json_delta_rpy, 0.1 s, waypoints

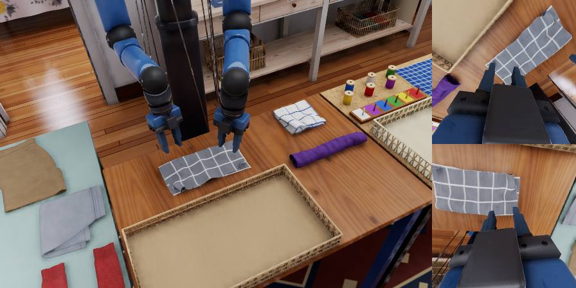R 455 -89 131, 19 5 -98, 51 -86 6, 39. L 503 87 137, 2 -13 -99, -62 -78 9, 38. Base. Camera 1243 -28 872, -71 7 -70, 17 98 -7

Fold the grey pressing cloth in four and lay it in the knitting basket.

{"right": {"position": {"x": -6.4, "y": 3.6, "z": 1.6}, "rotation": {"roll": 0.5, "pitch": 0.1, "yaw": -1.5}, "grip": 0.42}, "left": {"position": {"x": 1.1, "y": -5.7, "z": 2.2}, "rotation": {"roll": 0.8, "pitch": -0.9, "yaw": -8.5}}, "base": {"forward": 0.0, "left": -0.1, "turn_left": 0.0}}
